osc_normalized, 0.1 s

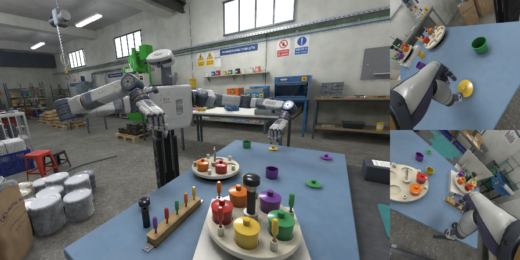R 499 -220 238, 0 0 -100, 91 42 0, 47, tips 15 4 124, 15 89 125, 6 43 74, -10 40 66, -22 39 60. L 457 512 59, 0 0 -100, 0 100 0, 22, tips 15 -21 124, 15 -73 126, 6 -43 74, -10 -40 66, -21 -39 59. Base. Camera 1217 -420 416, -87 44 -23, 47 88 -5

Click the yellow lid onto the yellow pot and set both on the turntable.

[0.000, 0.000, 0.000, 0.000, 0.000, 0.000, 0.02, 0.000, 0.000, 0.000, 0.000, 0.000, 0.000, 0.000, 0.000, 0.000, 0.000, 0.000, 0.000, 0.000, 0.000, 0.000, -0.001, 0.003, -0.002, 0.000, 0.000, 0.000, 0.54, 0.000, 0.000, 0.000, 0.000, 0.000, 0.000, 0.000, 0.000, 0.000, 0.000, 0.000, 0.000, 0.000, 0.000, 0.000, 0.000, 0.000, 0.000]
